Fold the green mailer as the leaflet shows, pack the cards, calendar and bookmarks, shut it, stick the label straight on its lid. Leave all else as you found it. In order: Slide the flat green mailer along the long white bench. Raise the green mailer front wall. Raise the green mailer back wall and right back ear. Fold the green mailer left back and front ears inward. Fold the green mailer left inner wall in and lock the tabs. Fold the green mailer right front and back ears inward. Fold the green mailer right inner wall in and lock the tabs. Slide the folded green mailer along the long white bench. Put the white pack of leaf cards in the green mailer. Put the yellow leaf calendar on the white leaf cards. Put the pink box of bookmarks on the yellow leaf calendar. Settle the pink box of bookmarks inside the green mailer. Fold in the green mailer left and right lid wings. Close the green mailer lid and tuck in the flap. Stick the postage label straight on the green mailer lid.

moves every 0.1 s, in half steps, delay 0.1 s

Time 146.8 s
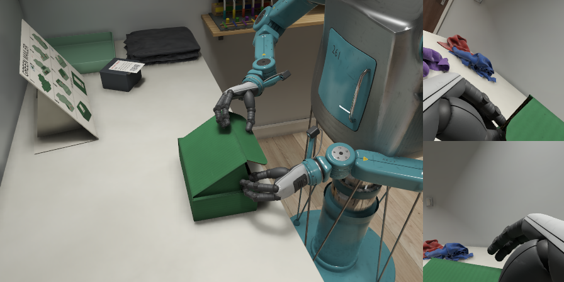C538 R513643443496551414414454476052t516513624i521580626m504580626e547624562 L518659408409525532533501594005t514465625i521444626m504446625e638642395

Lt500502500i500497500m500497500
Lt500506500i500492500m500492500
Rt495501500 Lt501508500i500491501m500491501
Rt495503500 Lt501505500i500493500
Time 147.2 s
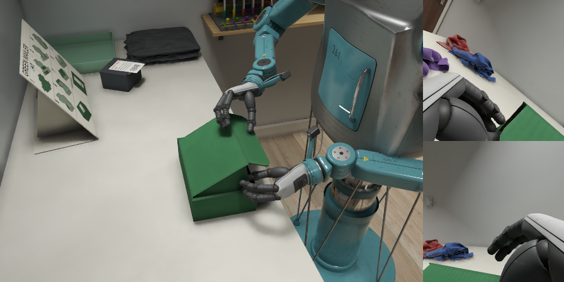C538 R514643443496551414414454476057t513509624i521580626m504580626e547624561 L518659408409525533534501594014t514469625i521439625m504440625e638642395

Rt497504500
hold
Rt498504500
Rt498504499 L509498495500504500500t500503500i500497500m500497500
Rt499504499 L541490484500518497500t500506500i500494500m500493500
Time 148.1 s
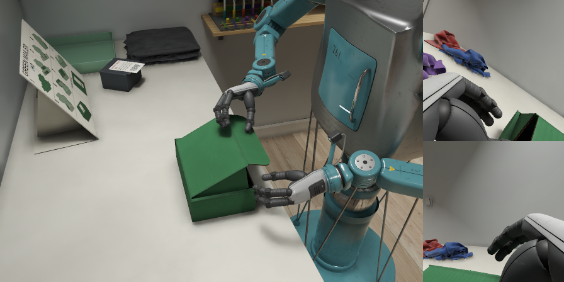C538 R513643444496551414414455476050t514515624i521580626m504580626e547623562 L527656403419533548552502586032t515477625i522430625m504430626e645634374

Rt500500501 L451486460459546463500
L447488460456544463500e381416385
Rt499499500 L444490460455544461500t500499500i500502500m500502500e395436430
Rt499499500 L443488468453548466500t500503500i500497500m500498500e399450457
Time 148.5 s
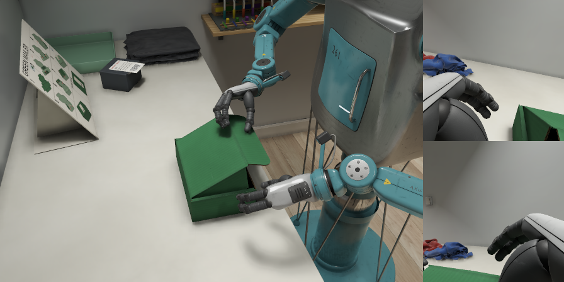C538 R513643444496551414414455476050t515515624i521580626m504580626e547623562 L519653394449565556578507563060t515491625i522416625m504415626e623617340

L439490477454554473500t500507500i500494500m500494500e395456472
Rt499498500 L435494492456560486500e403470489
L435500507460566501500
Rt499498500 L438504518463570511500
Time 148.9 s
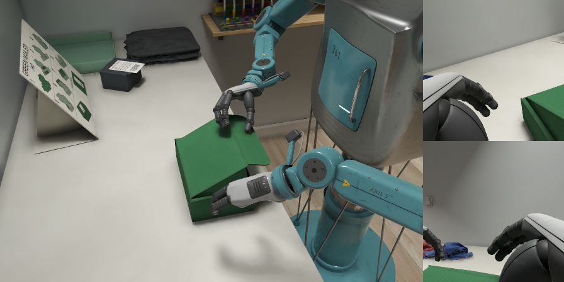C538 R513643444496551414414455476051t515515624i521580626m504580626e547623562 L508653388483589542596505527069t515496625i522411625m504411626e602609334

Rt499498500 L439508522465570514500
L440508524467570516500
Rt499498500 L440510524467570516500
L442510522467570516500
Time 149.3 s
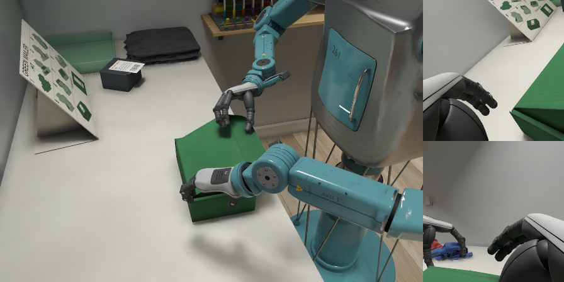C538 R513643444496551414414455476051t515514624i521580626m504580626e547623562 L496655391492597524596514474072t515497625i522410625m504410626e585606337

Rt499498500 L443510524467570516500
L443518531468570514500
L447528543470570513500
R503506500499504508500t500498500 L455544563476568508500
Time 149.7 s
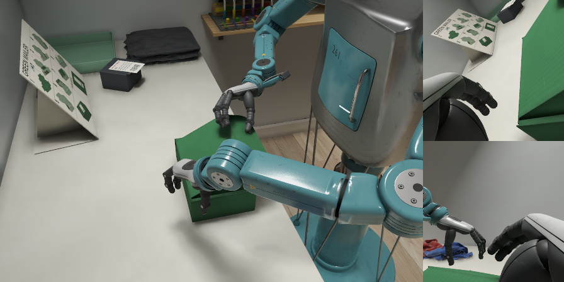C538 R513643444496551414414455476051t515514624i521580626m504580626e547623562 L483658396489599505569511428072t515498625i522410625m504410626e568604346

R508510504500510520500 L464558581481560502500
R505514504502512526500t499498500 L489554577487542500500
R496516498505510526500 L513538556493524501500
R488520494507510525500 L519522528497510500500
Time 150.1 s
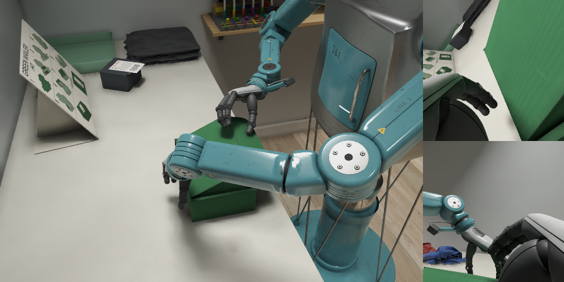C538 R514645444486551415419445481053t517512624i521580626m504580626e553628561 L476668411487599497533501405073t515498625i522410625m504410626e553607364

R482522493507510522500t497500500
R481522495506510518500t497501500 Li500499500
R478518494508510514500t496502500e495512481 Lt501499500
R479512493510510510500 L503502500
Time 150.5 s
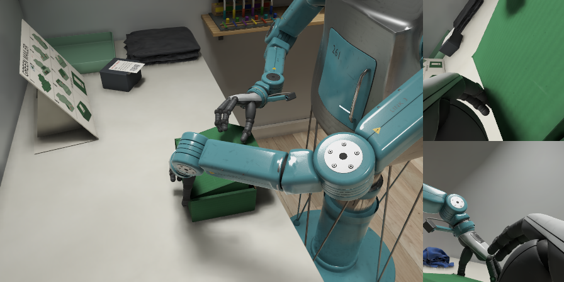C538 R510649443473551419427434483054t517511624i521580626m504580626e557632557 L478670414487599496528500404072t514498625i521410625m504410626e553608366

R484508495509510505500t496502500
R490512497510510503500t496505500 Li501499500
R498522497511510504500t495508500 Li502498500
R503528498511510501500t495509499 Lt502500500
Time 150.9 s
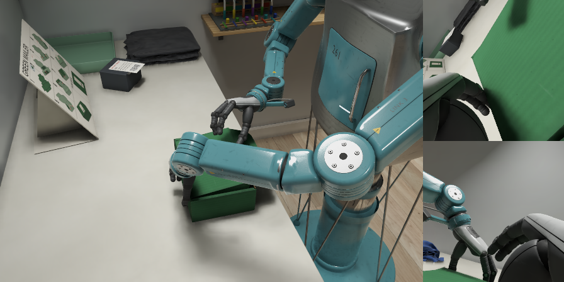C538 R508651443465556425428433483058t517507625i521580626m504580626e555633554 L478670414487599496529500404072t514497625i520410625m504410626e553608366

R504530499511510494500t495511499
R498522497512508483500t495510499 Li503499500
R489516496516508475500t495508499
R488510494520510467500
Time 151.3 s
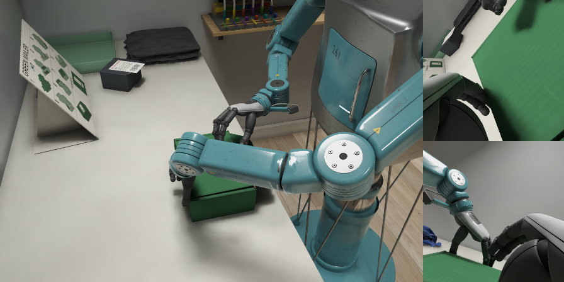C538 R509657443465564432423438482051t517514624i521580626m504580626e556635552 L478670414487599496529500404072t515497624i520409625m504410626e553608366

R494508495522508460500t494505500e449490476 L504502502500502500500
R499508496524506456500t493503500e442486474
R502508499526504455500e443484468
R503508498524504456500t496500500e447486465 Lt499500500
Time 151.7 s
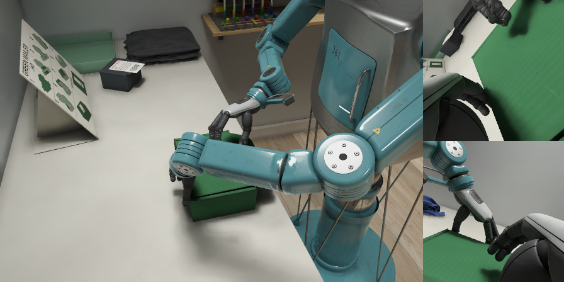C538 R509659442482581445409465479047t514518624i521580626m504580626e546633547 L478670414487599496529500404073t516497624i521409626m504410626e553608366

R502510496524502459500t497497500 Lt499500500
R502510496523500464500t499495500
R500512497520500470500t500493501 Li499501500
R502496499512500480500t502494500 Li498501500
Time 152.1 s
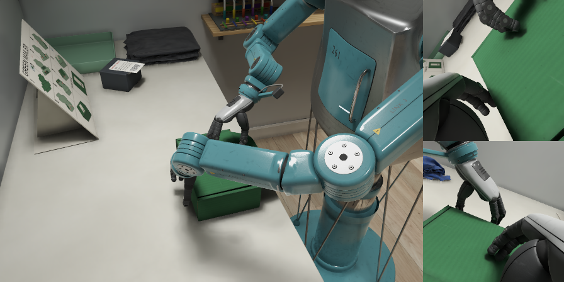C538 R510660442506591460403497478046t511519624i521580626m505580625e536630540 L479670415487599496528500404073t515497624i523409625m504410626e553609366

R503474500t504497501
R503470500m498498500
R500480500t502500500m499499500
R500496500499500498500
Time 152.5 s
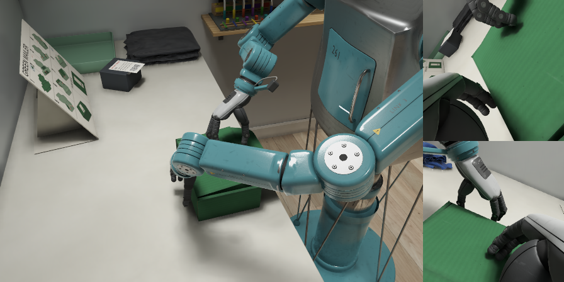C538 R510656442514593465403506478052t514513625i521580626m504581625e533629536 L478670415487599496528500404073t515497624i521409625m504410626e553609365

hold
R500500500 Lt500501500i500499500m500498500
R502488499493498501500 L497488482500492500500t500503500i500497500m500497500
R504474495483496501500 L494472456501480502500
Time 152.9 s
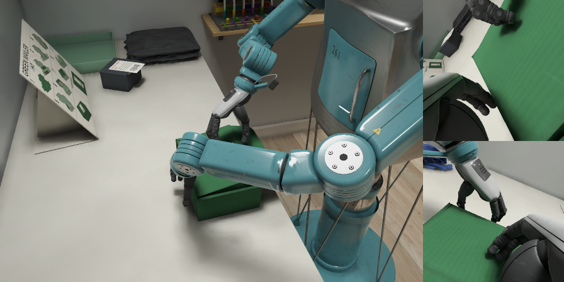C538 R510656442515592465403507478051t515514624i521580626m504580625e532629536 L478670415487599496528500404073t515497624i521409625m504409626e553608365

R504462492474496500500 L505452431507466502500e539478429
R504458489472496499500 L525438415511456504500
R503456488471496502500e506492528 L542438420521448504500
R501458489472496504500e507494525 L549450439531446504500
